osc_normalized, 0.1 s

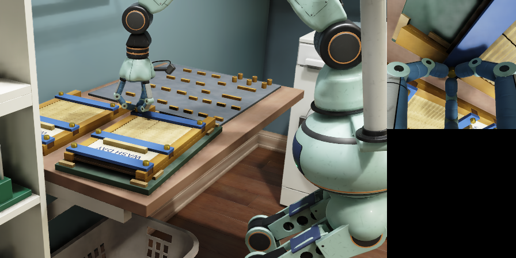R 482 46 55, 0 1 -100, 18 98 1, 12, tips 0 -13 132, 12 7 133, -13 7 132. Base. Camera 148 1351 550, 12 -92 -38, -99 -15 4

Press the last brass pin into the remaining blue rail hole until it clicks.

[0.000, 0.000, 0.052, 0.000, 0.000, 0.000, 0.76, 0.000, -0.019, -0.001, 0.012, 0.004, -0.001, -0.009, 0.003, 0.000, 0.000, 0.000, 0.000]
